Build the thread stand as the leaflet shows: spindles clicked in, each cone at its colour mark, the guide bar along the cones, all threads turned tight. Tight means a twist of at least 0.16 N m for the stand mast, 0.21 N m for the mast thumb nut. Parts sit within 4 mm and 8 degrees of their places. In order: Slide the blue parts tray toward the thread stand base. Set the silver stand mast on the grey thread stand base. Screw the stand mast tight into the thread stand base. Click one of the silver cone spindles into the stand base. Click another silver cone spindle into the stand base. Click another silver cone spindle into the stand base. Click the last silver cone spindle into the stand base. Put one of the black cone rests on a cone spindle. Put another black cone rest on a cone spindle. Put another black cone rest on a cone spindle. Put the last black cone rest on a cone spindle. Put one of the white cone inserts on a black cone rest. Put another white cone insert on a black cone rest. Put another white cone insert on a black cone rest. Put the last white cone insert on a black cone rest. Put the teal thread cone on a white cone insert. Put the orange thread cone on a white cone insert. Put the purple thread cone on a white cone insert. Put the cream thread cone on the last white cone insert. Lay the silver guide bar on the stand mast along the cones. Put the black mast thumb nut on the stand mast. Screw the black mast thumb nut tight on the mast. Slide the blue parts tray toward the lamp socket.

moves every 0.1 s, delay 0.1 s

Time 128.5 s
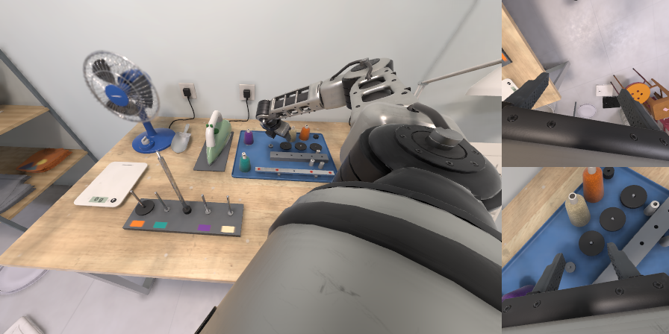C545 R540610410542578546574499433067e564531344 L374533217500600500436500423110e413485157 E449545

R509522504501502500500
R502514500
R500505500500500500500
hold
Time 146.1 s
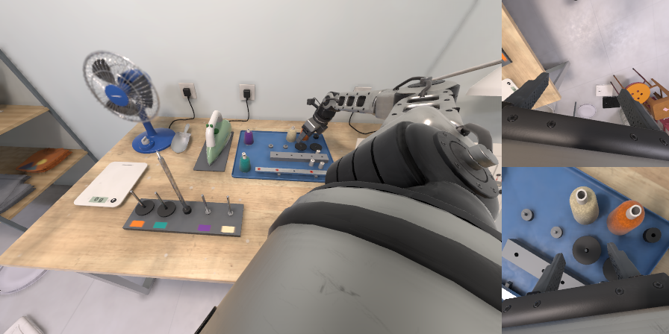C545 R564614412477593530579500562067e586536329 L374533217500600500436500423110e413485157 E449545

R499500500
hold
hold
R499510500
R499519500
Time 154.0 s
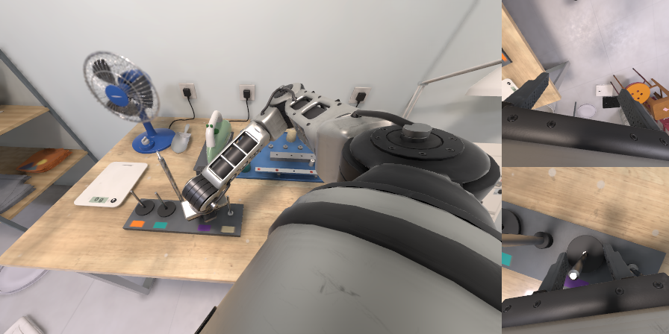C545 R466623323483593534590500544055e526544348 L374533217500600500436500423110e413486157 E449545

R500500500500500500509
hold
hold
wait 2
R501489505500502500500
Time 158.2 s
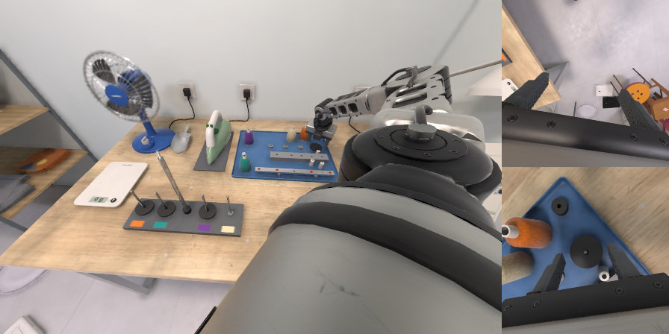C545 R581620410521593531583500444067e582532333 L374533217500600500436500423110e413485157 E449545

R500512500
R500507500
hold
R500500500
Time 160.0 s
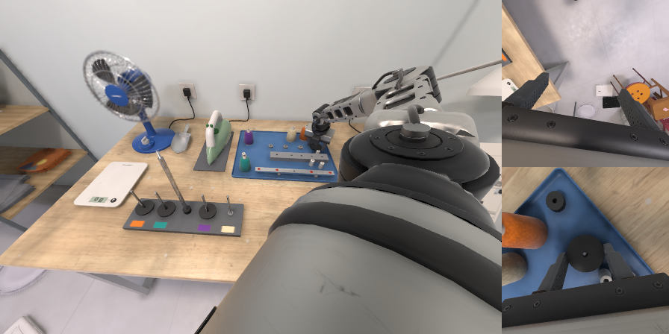C545 R581623410522593531583500444057e580532334 L374533217500600500436500423110e413485157 E449545

R465477495
R458478488
R456479480
R458482473
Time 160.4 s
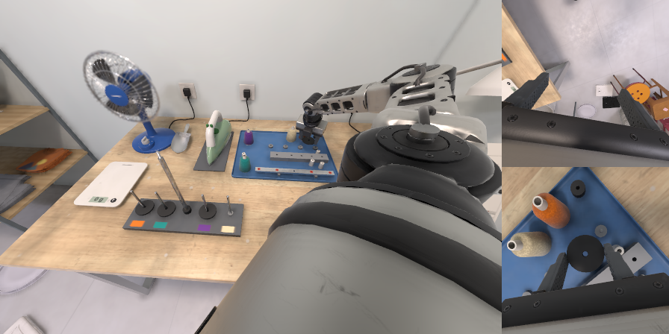C545 R565612406522592532583500444057e584530331 L374533217500600500436500423110e413485157 E449545

R461486466499500501500e507502494 Le500500499
R464489461
R465490459
R466491458
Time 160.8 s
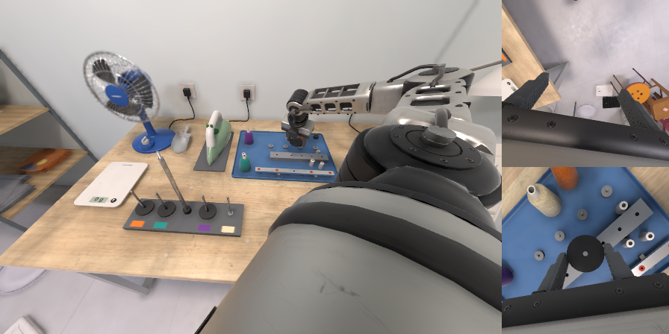C545 R549606393521593532583500444057e587531329 L374533217500600500436500423110e413486157 E449545

R466491458
R466491458
R466491458
R465491458
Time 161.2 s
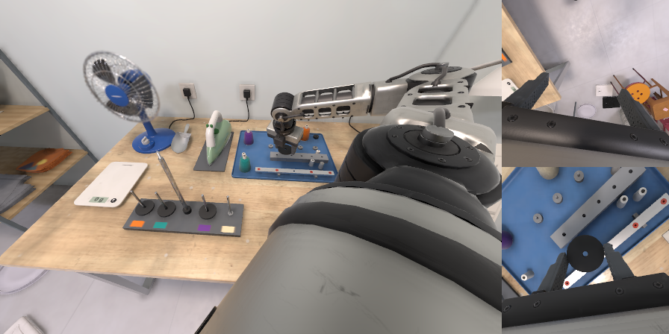C545 R534601375521592532583501444057e586530329 L374533217500600500436500423110e413486157 E449545

R465491458
R466491458
R466491458
R465492458e462499524
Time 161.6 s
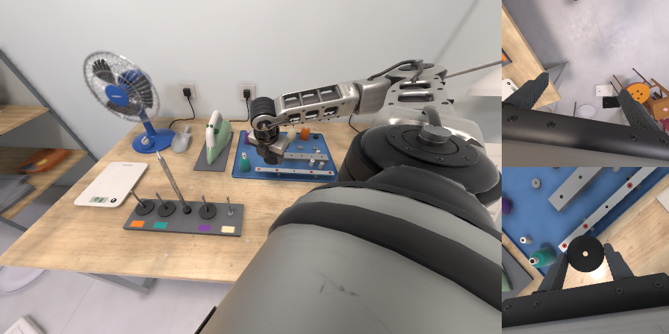C545 R519597357521593532583501444057e578531336 L374533217500600500436500423110e413486157 E449545

R464494459e453497524
R463497460
R463501461
R463503462
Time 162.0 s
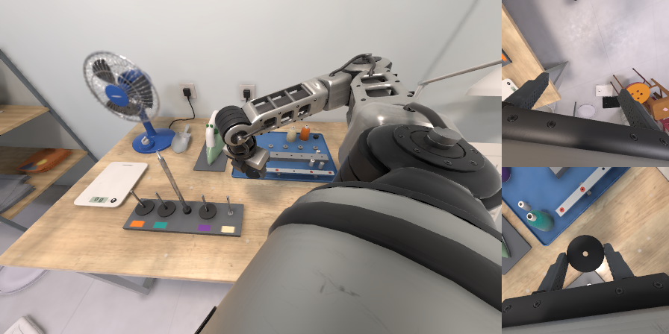C545 R501594337521593531583500444057e551530348 L374533217500600500436500423110e413486157 E449545

R464505465
R471505473
R480504481e467502499
R490502491e484500499
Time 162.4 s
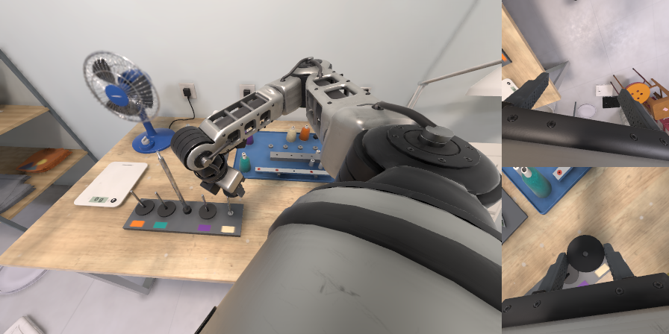C545 R488596324521593531583500444057e533533349 L374533217500600500436500423110e413486157 E449545

Re495499499
R500500500
hold
R500501500
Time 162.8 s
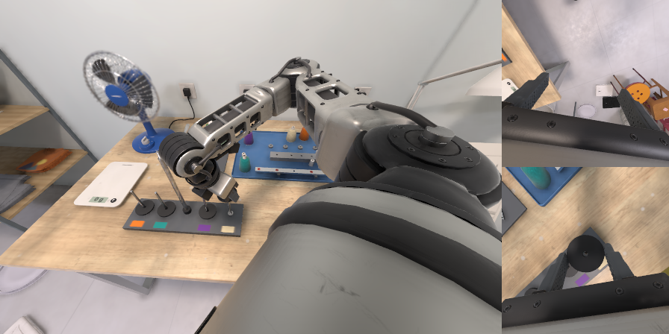C545 R485596321521593531583500444057e529532349 L374533217500600500436500423110e413486157 E449545

R500504500
R500507500
R500508500
R500508500
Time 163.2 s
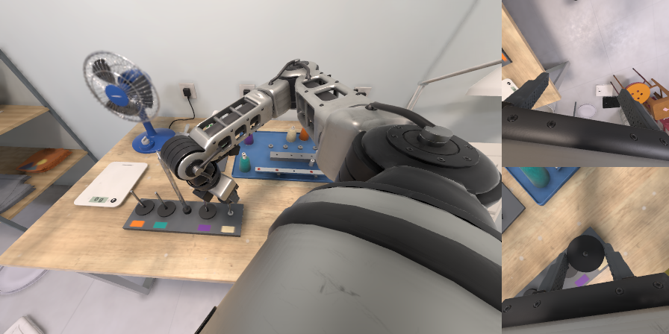C545 R485598321521593531583500444057e529533349 L374533217500600500436500423110e413486157 E449545

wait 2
R500500500
hold
R500502500
R500510500
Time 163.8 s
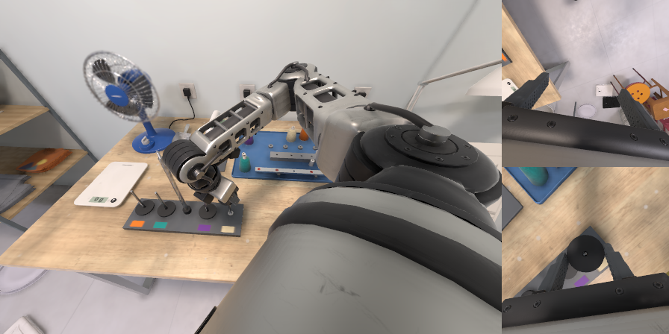C545 R485600322521593531583500444057e529534349 L374533217500600500436500423110e413486157 E449545

R500519500
R500526500
R500530500
R500531500
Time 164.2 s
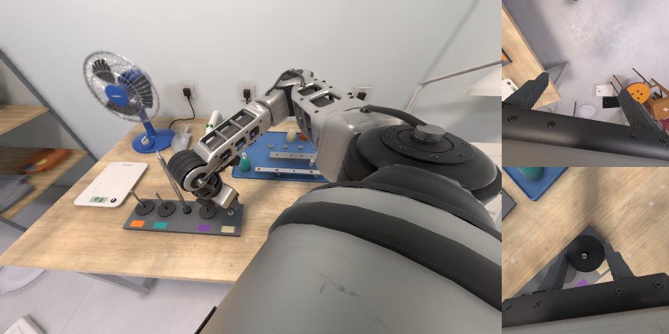C545 R485607322521593531583500444057e528538349 L374533217500600500436500423110e413486157 E449545

R500530500
R500525500e495508498
R500519500e495506498
R500509500
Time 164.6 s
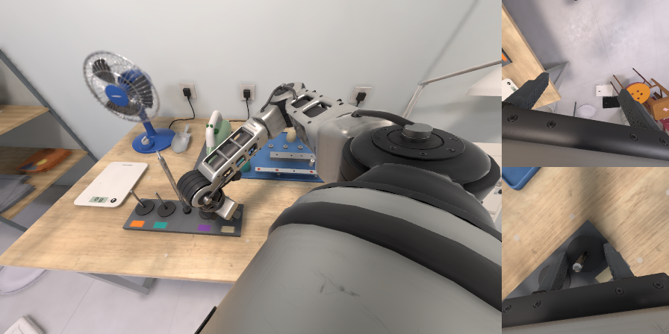C545 R485620321521593531583500444057e526544347 L374533217500600500436500423110e413486157 E449545

hold
R500501500
hold
R500501500500500500510
R500501500500500500507
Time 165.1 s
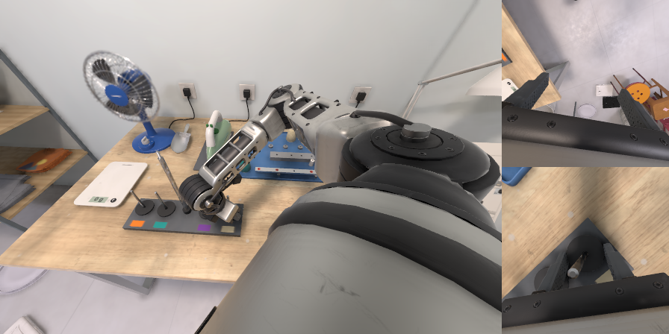C545 R485622322521593531583500444057e525545347 L374533217500600500436500423110e413486157 E449545

hold
hold
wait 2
R506489504499498500500
R513478509498495501500
